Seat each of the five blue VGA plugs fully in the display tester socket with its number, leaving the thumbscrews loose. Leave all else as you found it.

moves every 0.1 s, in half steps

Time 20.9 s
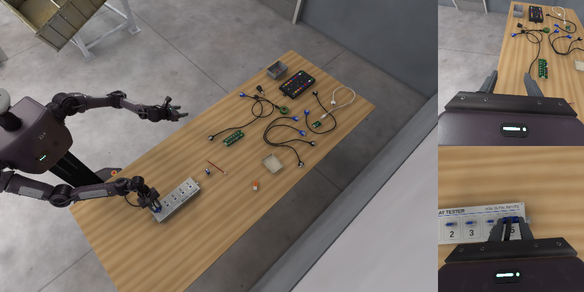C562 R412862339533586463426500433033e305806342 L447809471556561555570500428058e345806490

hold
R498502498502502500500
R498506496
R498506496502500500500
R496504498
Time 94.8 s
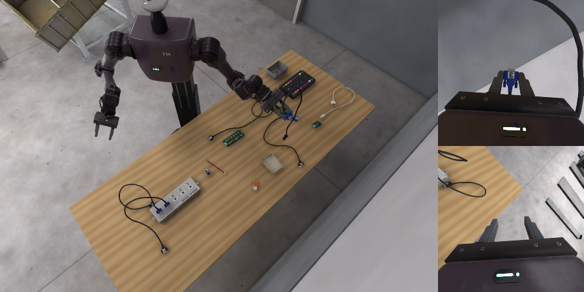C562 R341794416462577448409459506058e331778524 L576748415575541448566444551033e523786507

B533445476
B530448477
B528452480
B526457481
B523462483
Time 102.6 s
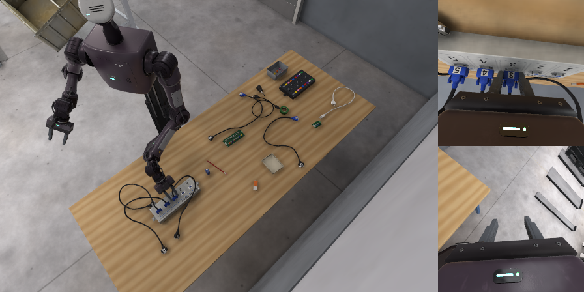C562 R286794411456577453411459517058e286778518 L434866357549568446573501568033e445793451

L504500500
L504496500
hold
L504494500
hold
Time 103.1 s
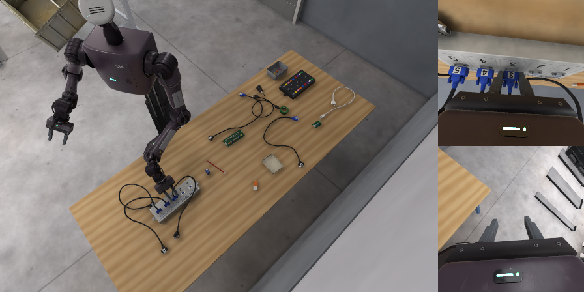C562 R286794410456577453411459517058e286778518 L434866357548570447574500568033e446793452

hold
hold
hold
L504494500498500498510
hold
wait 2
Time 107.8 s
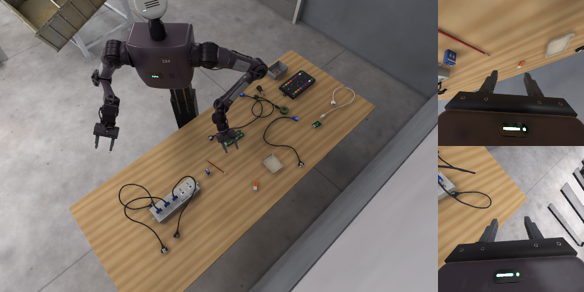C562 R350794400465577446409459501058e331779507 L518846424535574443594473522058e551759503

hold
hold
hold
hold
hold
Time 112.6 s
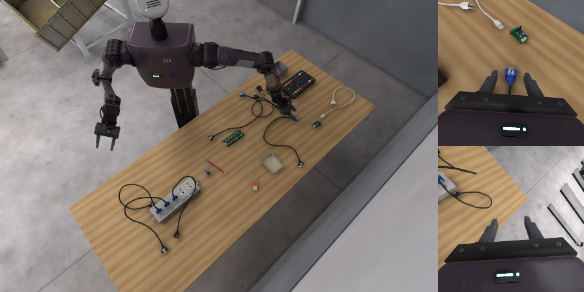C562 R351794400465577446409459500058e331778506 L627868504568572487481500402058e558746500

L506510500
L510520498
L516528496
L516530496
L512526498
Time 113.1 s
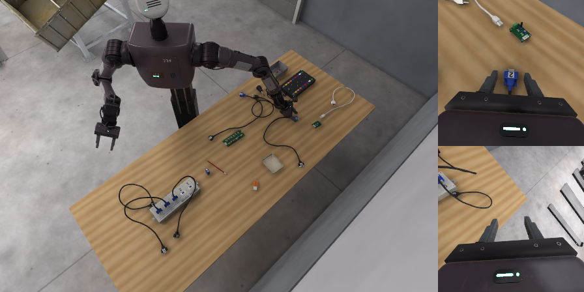C562 R351794400465577446409459500058e331778506 L631875503568572486481500402058e553755503

L506520498
L502514498
L500508500
hold
hold
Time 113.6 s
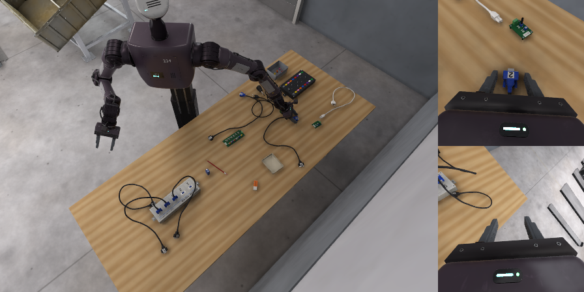C562 R351794400465577446409459500058e331778506 L632878503568572487481500402058e549762503

L500498502500500500460
L500498502500500500460
L498498500500500500460
hold
L498498502500500500460
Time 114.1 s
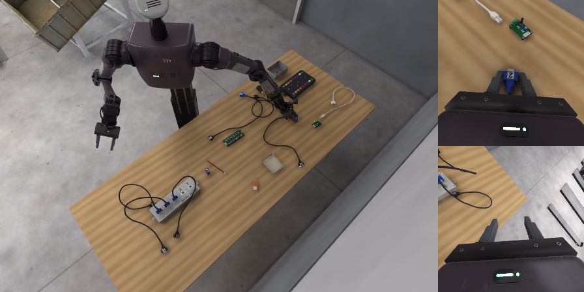C562 R351794400465577446409459500058e331778506 L632878503568572487481500402038e549762503

L498498502500500500462
hold
L498498502
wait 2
L498490502
L498480502
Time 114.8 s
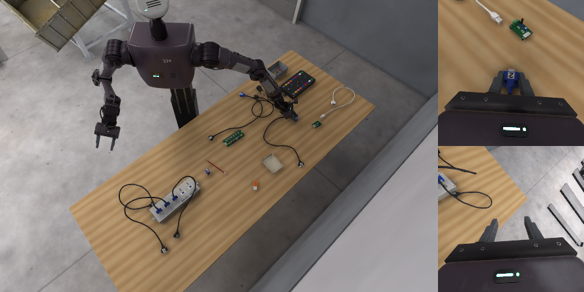C562 R351794400465577446409459500058e331778506 L632877503568572487481500402033e550761503

L498462502
L494444502500498504500
L480430504500498508500
L462426505498498514500
L436432505495496526500
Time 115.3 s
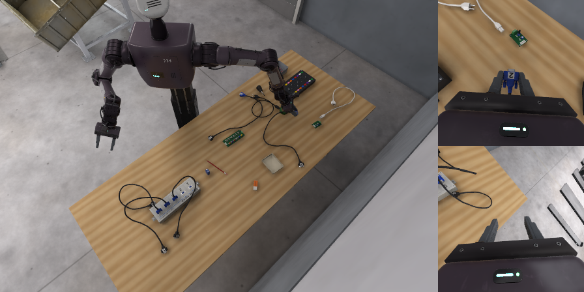C562 R351794400465576446409458500058e331778506 L626861504562577487483498402033e561738497

L416440510495494534500
L404448514495492542500
L398456516493492546500
Re500500496 L398462514491492550500e499462466
L398464514489492550500
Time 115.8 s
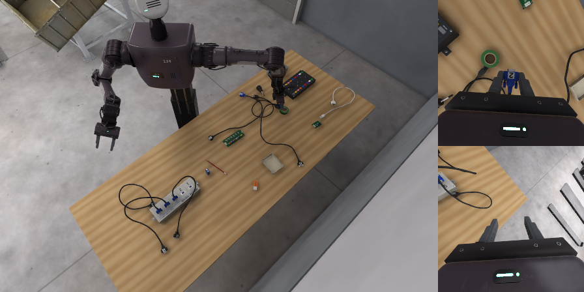C562 R351794400465577446409459500058e331778506 L600848507527595486494487401033e563720480

L398464512487492550500
L398464516489494550500
L394462512487494550500
L392460512487492548500
L402462512487492542500
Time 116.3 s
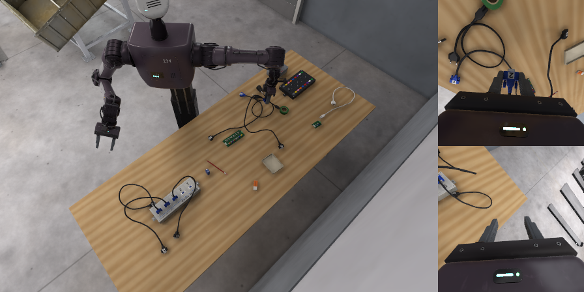C562 R351794400465577446409459500058e330778506 L572838510486596476509477403033e563717479

L416468510489492534500
L440478507494494524500
L462486505496498514500
L482492504
L494496502498500502500
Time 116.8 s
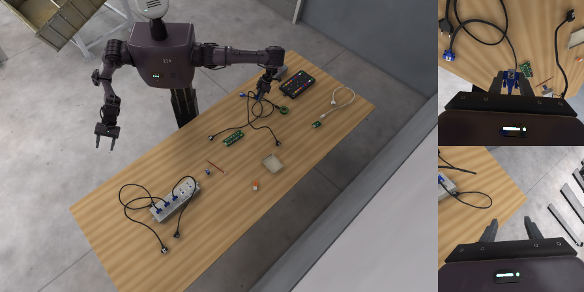C562 R351794400465577446409459500058e330778506 L560833511472592471516475405033e563718480

hold
hold
hold
hold
L496500504
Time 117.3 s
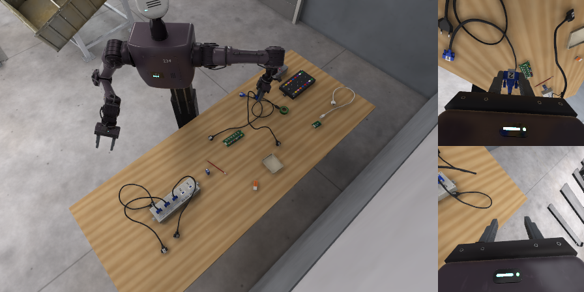C562 R351794400465577446409459500058e331778506 L560833511472591471517475405033e563719481

hold
hold
hold
hold
L496498498
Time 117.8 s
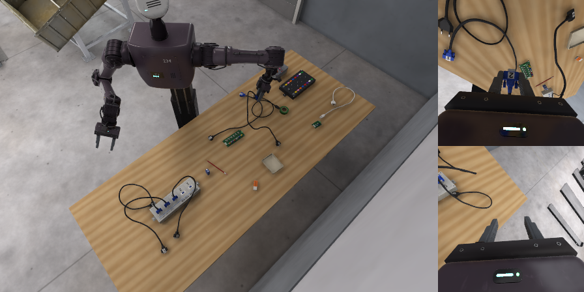C562 R351794400465577446409459500058e331778506 L560834511472591471517475405033e564719481

L486498488500496504500
L472500475498494510500
L451500451496488518500
L431498429494480524500
L418498412493472528500
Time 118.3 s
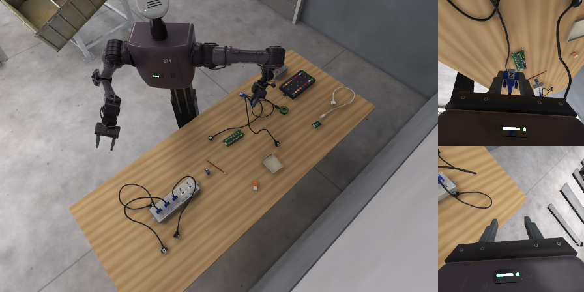C562 R351794400465577446409459500058e331778506 L548834498463585464533475409033e563717478

L414498406491466530500
L416498406491460530500
L420498410489458528500
L426498412490456524500
L430498413490454520500
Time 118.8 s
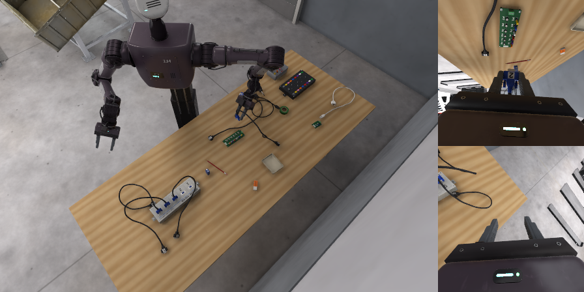C562 R351794400465577446409459500058e330778506 L525834472462571441571482432033e563718480

L434500413492452518500
L440502415494450516500
L444504415496450514500
L448506415500450512500
L456508419504450510500
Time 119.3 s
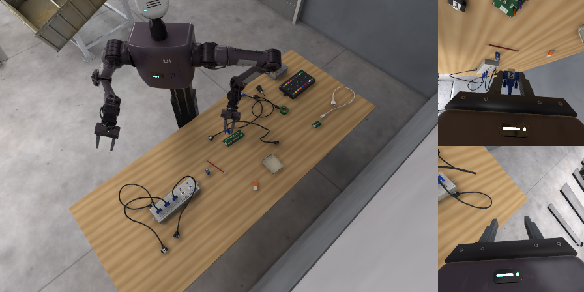C562 R351794400465577446409459500058e330778506 L510836447485565425596492474033e563730488

L461508427508452508500
L463510435512452510500
L465510441516452514500e480564510
L467510447516454514500e476566502
L467510451516454516500
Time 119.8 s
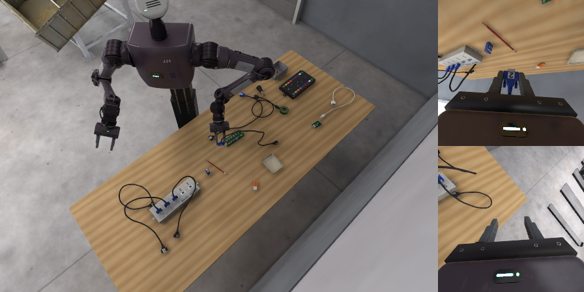C562 R351794400465577446409459500058e330778506 L500839429510574434598505520033e558748492

L467508455516454520500
L463508457518454522500
L459508459516456524500
L457508459514458524500
L451508457511458526500
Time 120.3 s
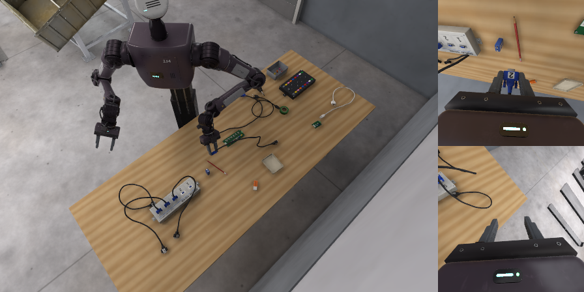C562 R351794400465577446409459500058e330778506 L489842416517586452577519561033e548766493

L443506455507458528500
L429506451505460528500
L415506444503464526500
L401506440502476516500
L393506440500488504500
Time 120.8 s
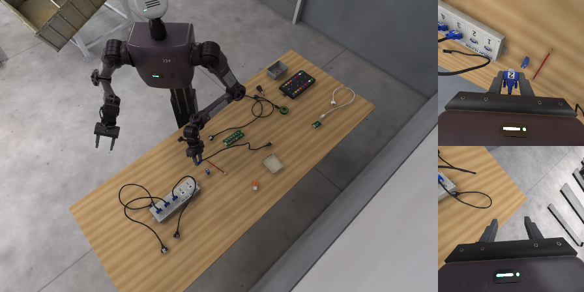C562 R350794400465577446409459500058e330778506 L465844401513591460549529582033e522787489

L403506444500498490500
L415506450500506478500
L425508448499512468500
L435510445495516460500
L451518439493520458500
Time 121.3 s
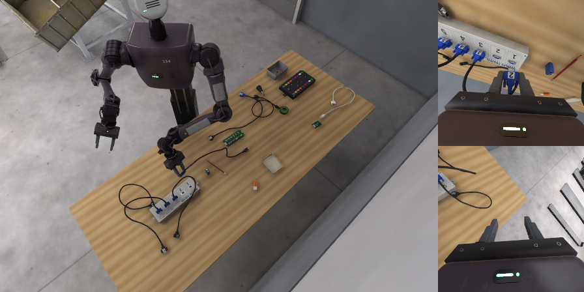C562 R350794400465577446409459500058e330778506 L445847387532585457561517578033e504785452

L469528431493520460500
L487538434495518468500
L501546440494514476500
L513548454496510486500
L517546468498506492500
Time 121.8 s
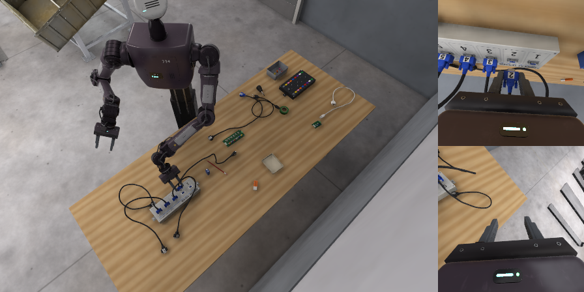C562 R350794400465577446409459500058e330777506 L442859368548570447574501568033e482781443

L516536482
L512522494
L508510500
L504504502
hold
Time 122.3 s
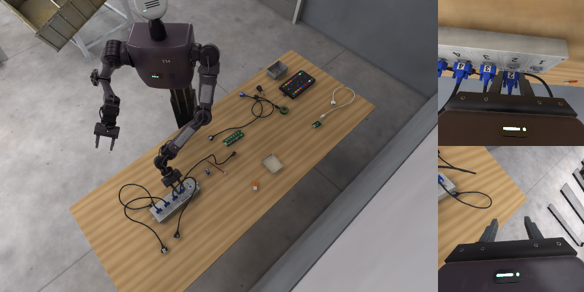C562 R350794400465577446409459500058e330777506 L444864366548569446574500567033e478781444

hold
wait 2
L504498502
L508498502
hold
hold
